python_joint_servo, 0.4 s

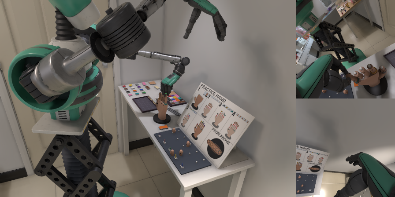R joints 123 16 -83 79 -96 95 -118, 490 12 630, 0 0 -100, 100 0 0, 96, tips 15 -12 123, 21 106 124, 4 106 125, -13 107 122, -28 104 102. L joints 54 58 -59 68 97 -112 -140, 392 401 201, -1 -2 -100, 86 51 -2, 1, tips 15 -36 124, 16 -58 125, 7 -45 63, -10 -43 56, -22 -42 51. Torso joints 377. Base. Camera 336 -772 792, -4 88 -47, 100 5 1
right.servo_j([2.151, 0.287, -1.444, 1.376, -1.670, 1.658, -2.063])
right.gripper.move(0.096)
right.move_thumb(0.015, -0.012, 0.123)
right.move_index(0.021, 0.106, 0.124)
right.move_middle(0.004, 0.106, 0.125)
right.move_ring(-0.013, 0.107, 0.122)
right.move_little(-0.028, 0.104, 0.102)
left.servo_j([0.948, 1.006, -1.025, 1.190, 1.695, -1.955, -2.436])
left.gripper.move(0.001)
left.move_thumb(0.015, -0.036, 0.124)
left.move_index(0.016, -0.058, 0.125)
left.move_middle(0.007, -0.045, 0.063)
left.move_ring(-0.010, -0.043, 0.056)
left.move_little(-0.022, -0.042, 0.051)
torso.move(0.377)
base.move(0.000, 0.000, 0.000)

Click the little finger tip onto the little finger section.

right.servo_j([2.152, 0.289, -1.443, 1.379, -1.669, 1.659, -2.062])
left.servo_j([0.950, 1.012, -1.019, 1.205, 1.699, -1.962, -2.425])
left.gripper.move(0.000)
left.move_thumb(0.016, -0.045, 0.121)
left.move_index(0.017, -0.049, 0.122)
left.move_little(-0.021, -0.041, 0.051)
